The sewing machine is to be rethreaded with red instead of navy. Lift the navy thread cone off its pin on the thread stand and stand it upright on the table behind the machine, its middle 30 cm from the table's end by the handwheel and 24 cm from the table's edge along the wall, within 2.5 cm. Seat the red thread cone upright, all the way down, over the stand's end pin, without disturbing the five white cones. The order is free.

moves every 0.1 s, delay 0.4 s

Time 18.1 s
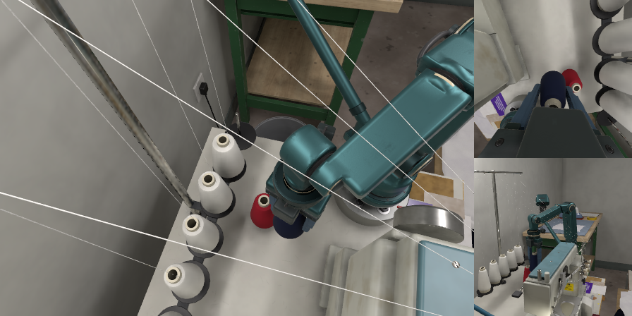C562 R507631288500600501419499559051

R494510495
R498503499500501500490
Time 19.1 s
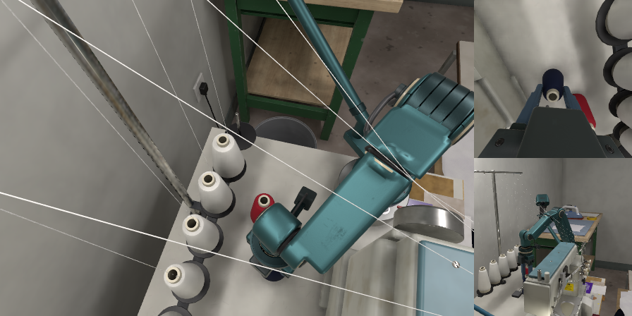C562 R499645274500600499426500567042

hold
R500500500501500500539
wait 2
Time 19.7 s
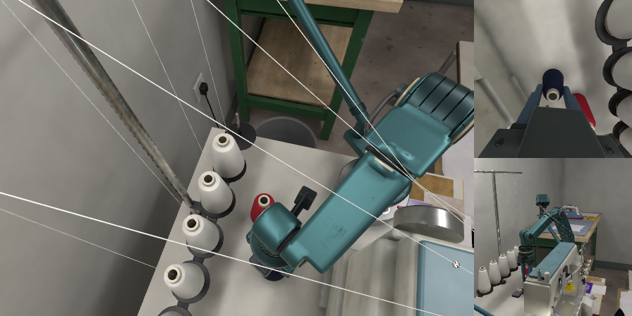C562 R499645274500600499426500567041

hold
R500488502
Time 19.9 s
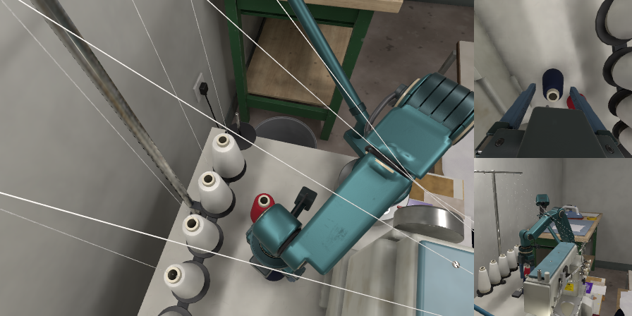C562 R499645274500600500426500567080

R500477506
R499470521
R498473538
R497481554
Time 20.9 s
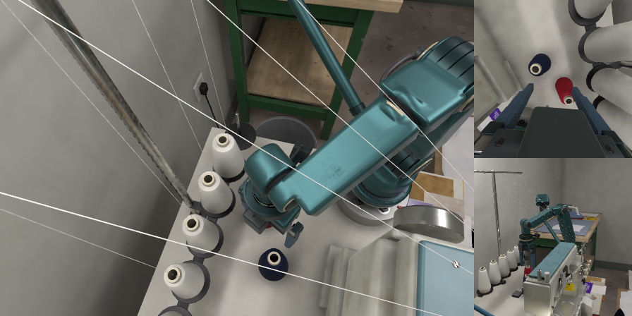C562 R498634290500600500426500567080

hold
R500500500500500500500
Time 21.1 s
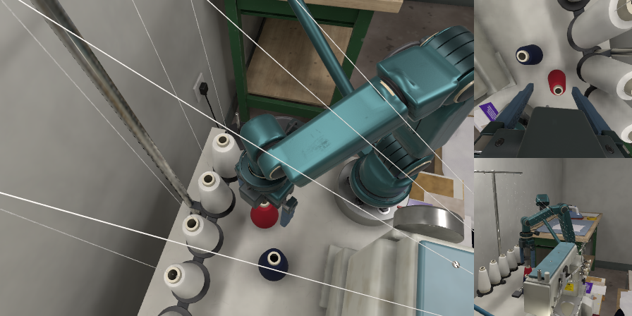C562 R497634298500600499426500567080

hold
hold
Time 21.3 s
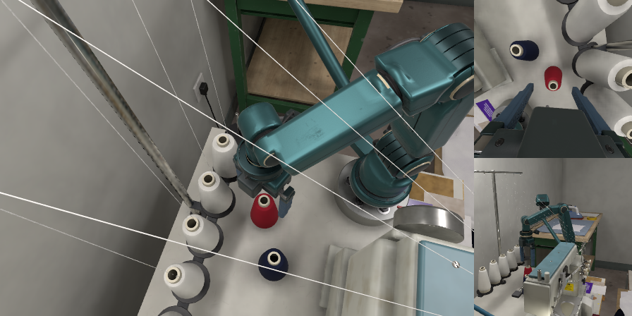C562 R496633301500600500426500567080

hold
hold
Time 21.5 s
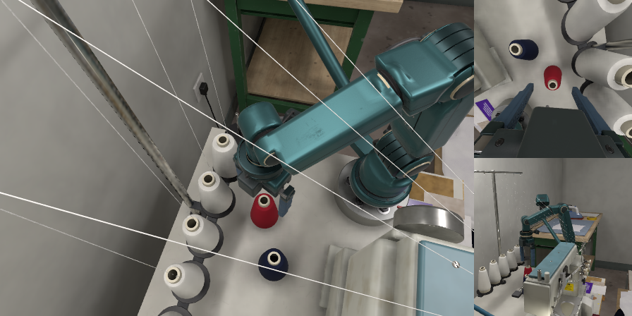C562 R496633301500600500426500567080

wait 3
R500514500
R500528500
R501542500
R501546500
R500541500
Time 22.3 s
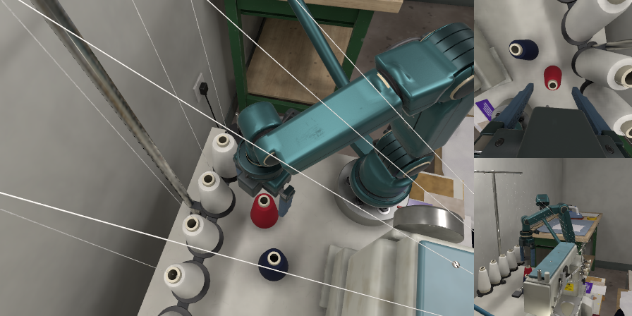C562 R496633301500600500426500567080

R500531500
R500518500
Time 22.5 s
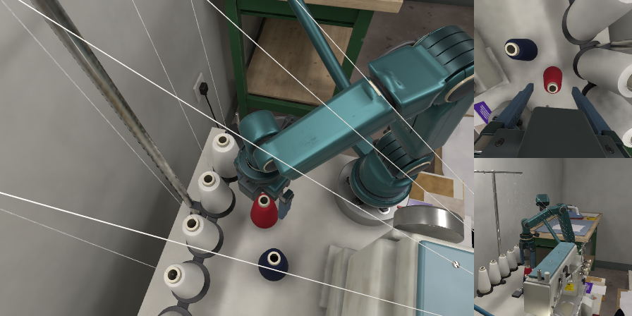C562 R496639301500600500426500567080

hold
hold
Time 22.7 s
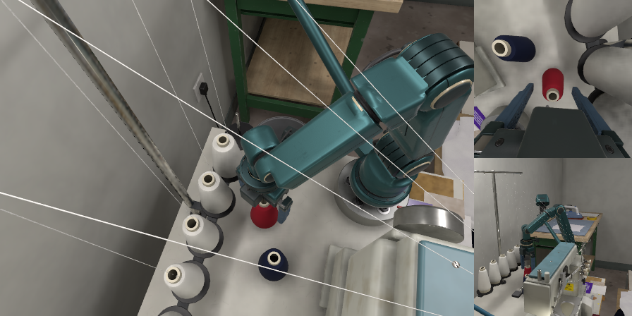C562 R496647301500600500426500567080

hold
R500500500500500500460
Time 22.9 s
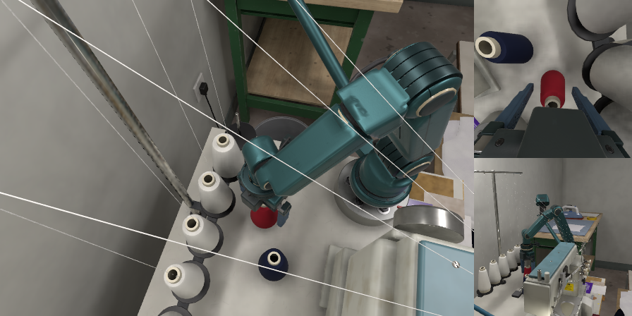C562 R496652301500600500426500567080

R500500500500500500460
R500500500500500500460
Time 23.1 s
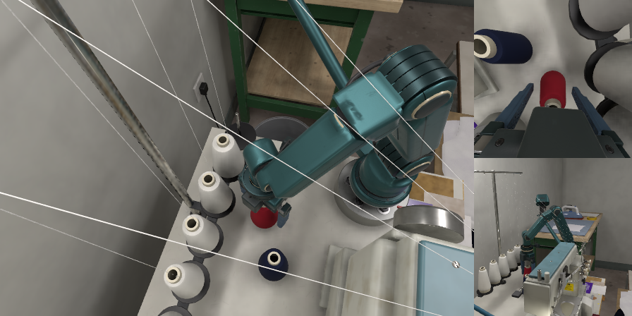C562 R496654301500600500426500567080

R500500501500500500460
R500498501500500500490
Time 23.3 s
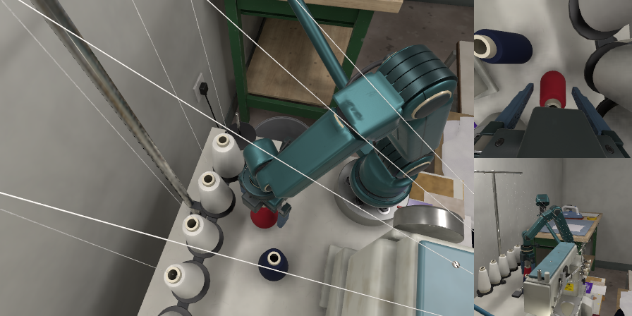C562 R496654301500600500426500567080

R500487503500499500490
R501472507500497500490
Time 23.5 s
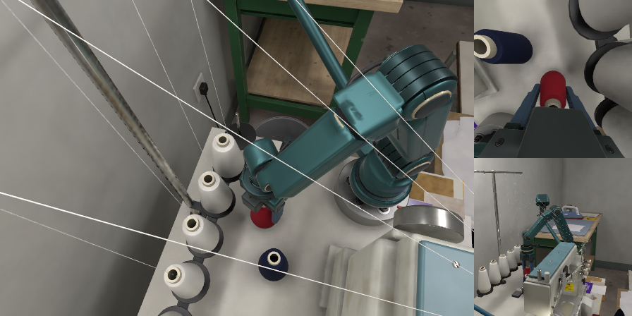C562 R496654301500600500426500567052

R504458516500493500500
R506449526500490500500
R507445533500488500500
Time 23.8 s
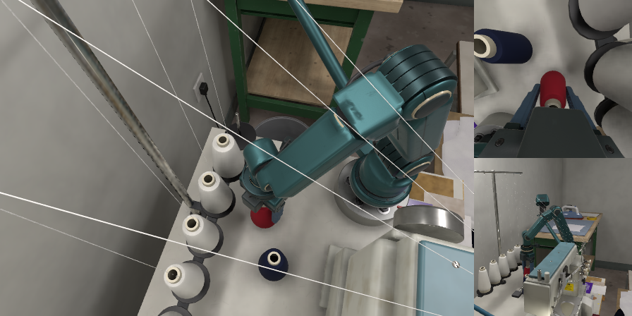C562 R496654301500600500426500567052

R505444537500487500500
R502445539501487500500
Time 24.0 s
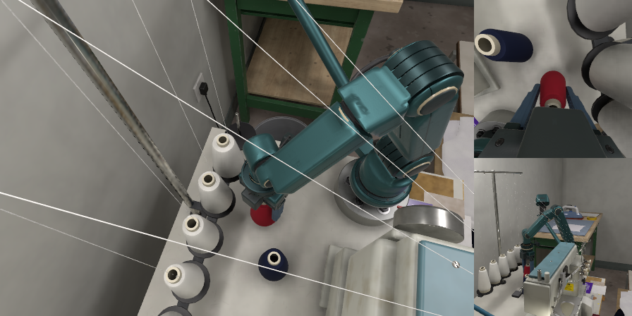C562 R496650302500600500425500566052

R499446540501487500500
R494449541501488499500
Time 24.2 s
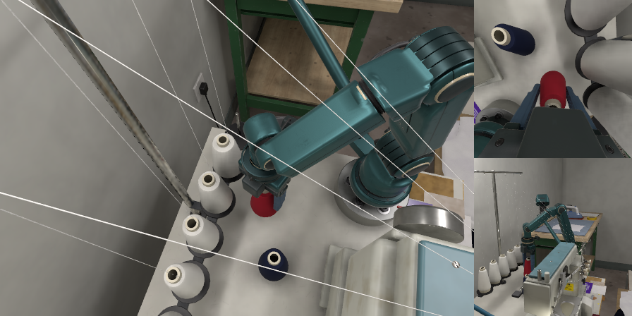C562 R497641306500600500422500562052

R489453541501488499500
R484462539501489500500
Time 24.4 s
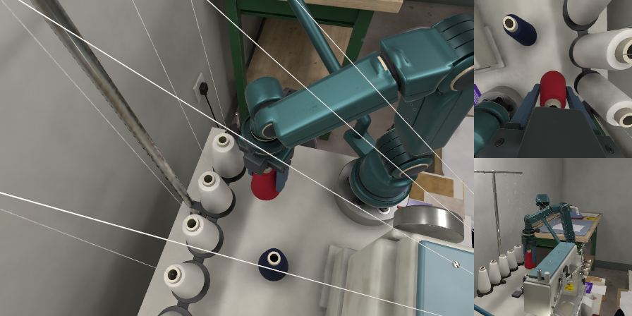C562 R498632312500600499417500556052

R480472537501490500500
R478480535500491500500
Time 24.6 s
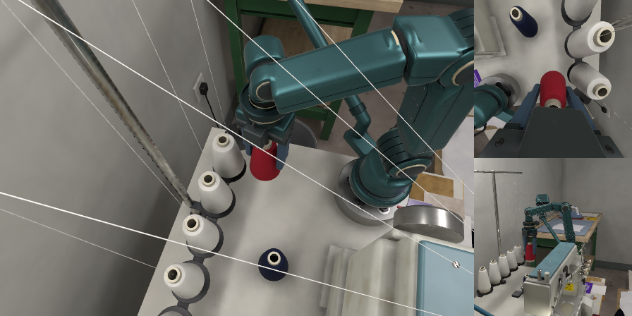C562 R498622319499600499413500550052

R478488531500492500500
R479494527500494501500
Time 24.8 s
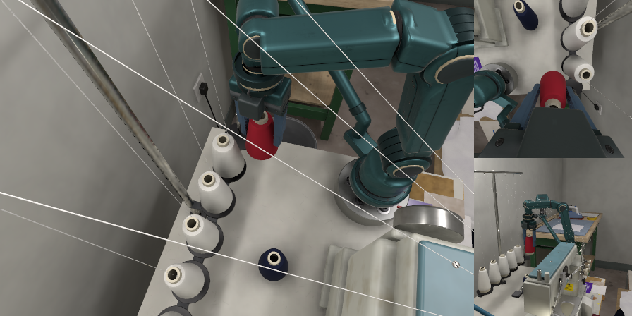C562 R496613326500600499410500543052

R485498518501496501500
hold
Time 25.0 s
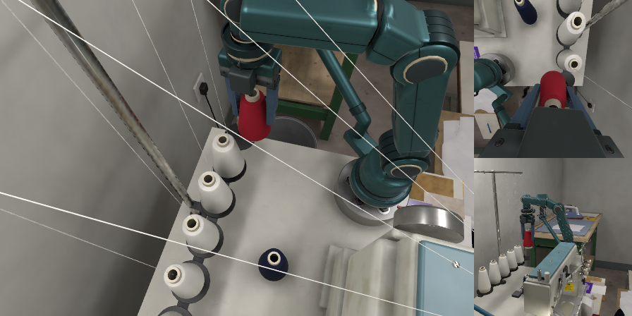C562 R493608332500600500407500537052

R497500503
hold
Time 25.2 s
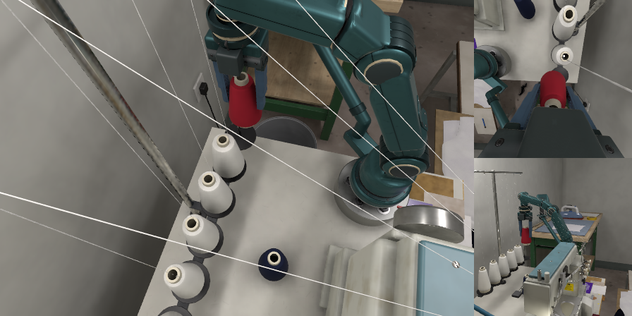C562 R489605338501600499406501533052

hold
R500510500
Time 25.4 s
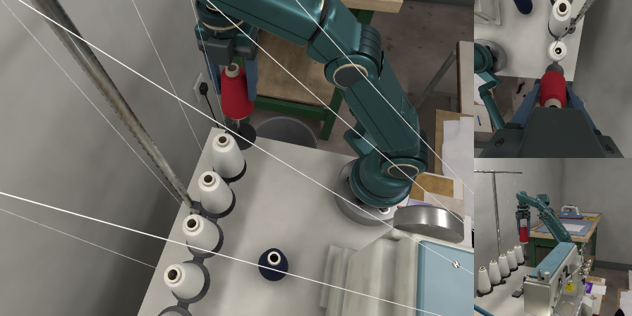C562 R485605342500600499405500530052

R500521500
R501532500
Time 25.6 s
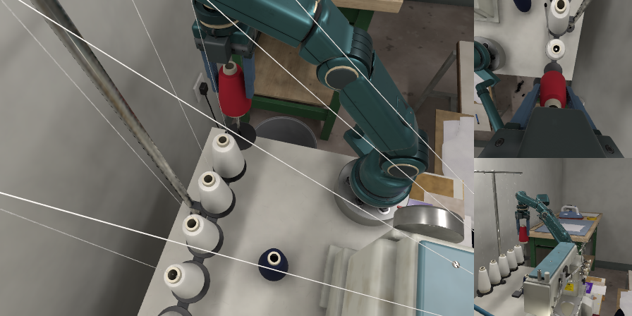C562 R485605342500600500404500529052

R501536500
R501539500
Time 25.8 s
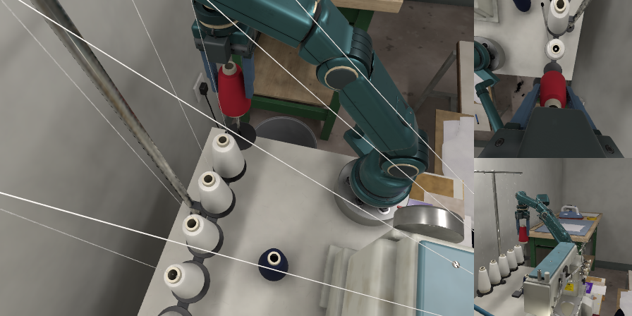C562 R485605342500600500404500529052

R501539500
R500534500
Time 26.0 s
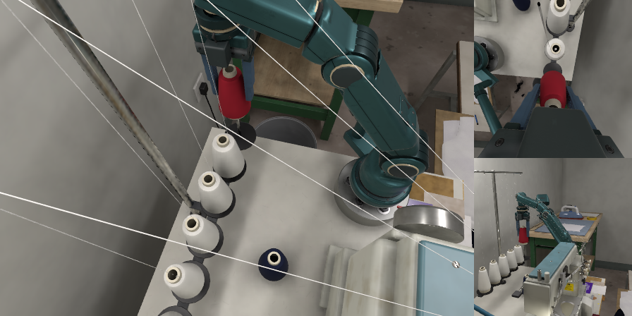C562 R485608342500600500404500529052

R500527500
R500521500
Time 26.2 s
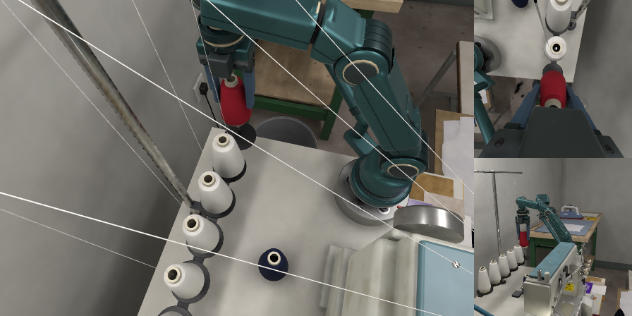C562 R485614342500600500404500529052

R500516499
R500509500
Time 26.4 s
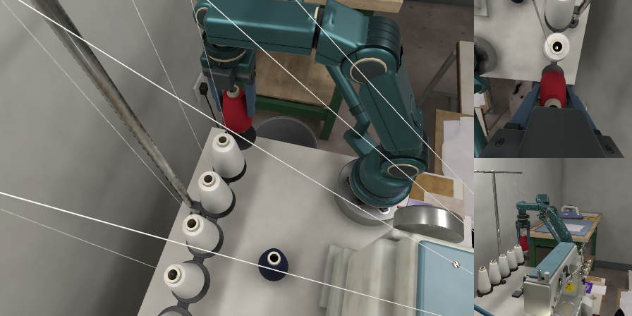C562 R485621342500600500404500529052

R500504500
hold
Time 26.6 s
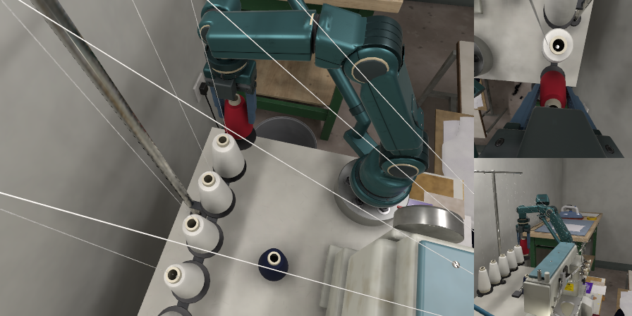C562 R485627342500600500404500529052

hold
hold
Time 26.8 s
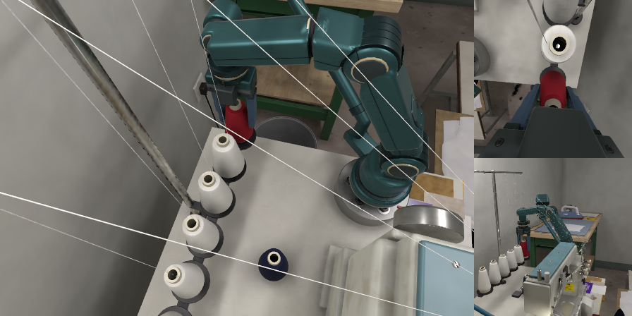C562 R485630342500600500404500529052

R500501500500500500528
hold
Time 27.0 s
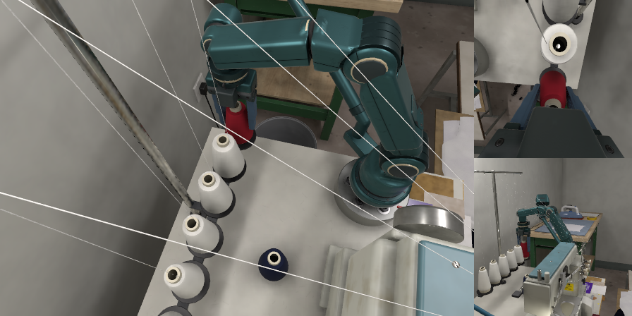C562 R485631342500600500404500529052

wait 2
R500493500
R500480500
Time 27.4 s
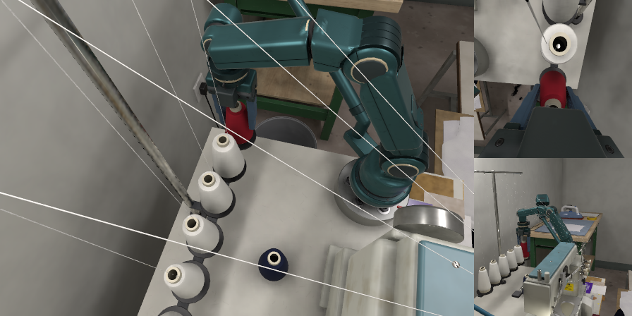C562 R485631342500600500404500529057

R500464500
R500451500
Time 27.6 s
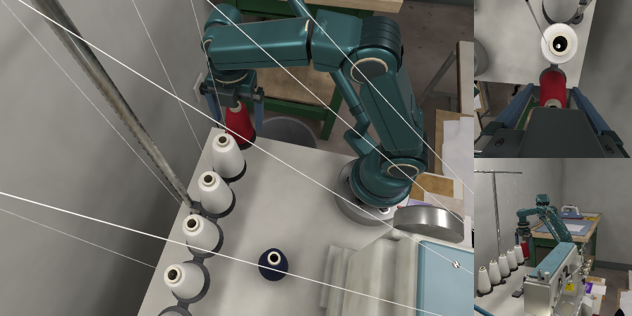C562 R485631342500600500404500529080

R505446498
R514447495
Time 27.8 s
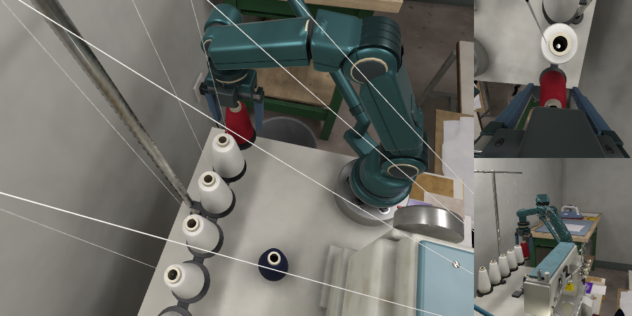C562 R485630342500600500404500529080

R522456492
R526469491
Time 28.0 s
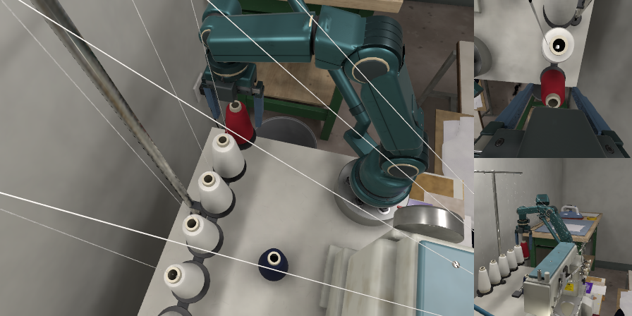C562 R485625342500600500404500529080

R523482492
hold
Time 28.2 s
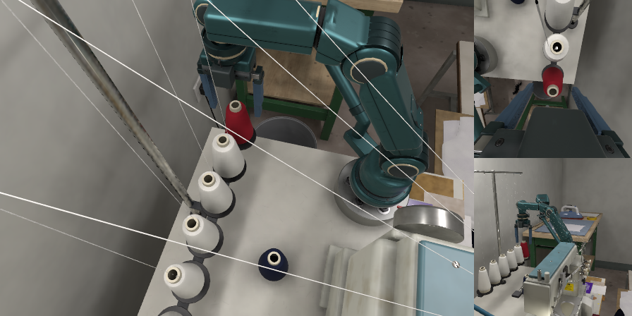C562 R485616342499600500404499529080

hold
hold
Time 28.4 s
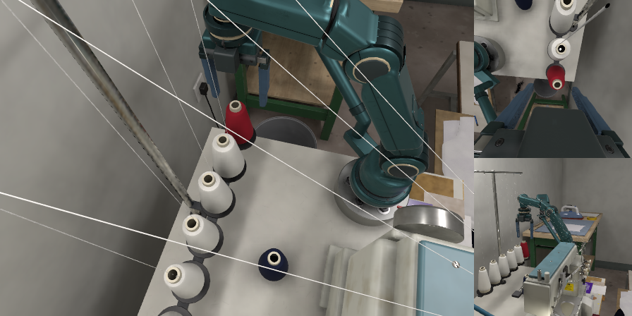C562 R488607341499600500404499529080

R501500500
hold
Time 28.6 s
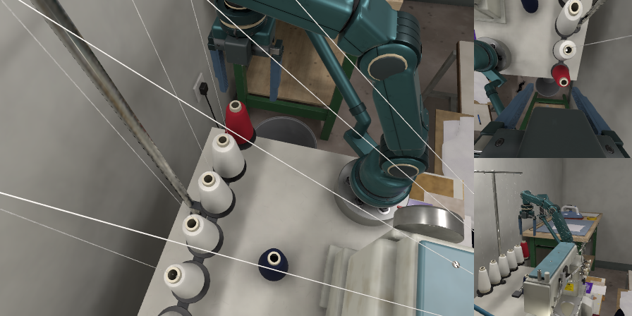C562 R493603340499600500404499529080

hold
hold
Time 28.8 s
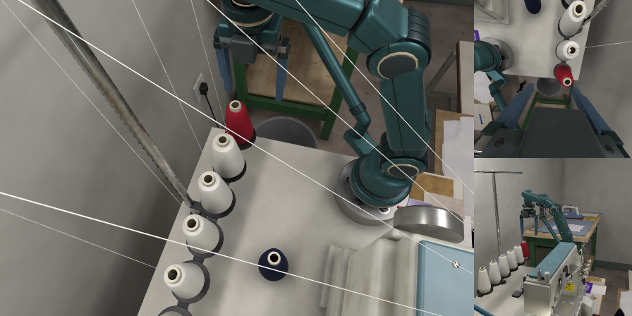C562 R494603339500600500404500529080

hold
hold
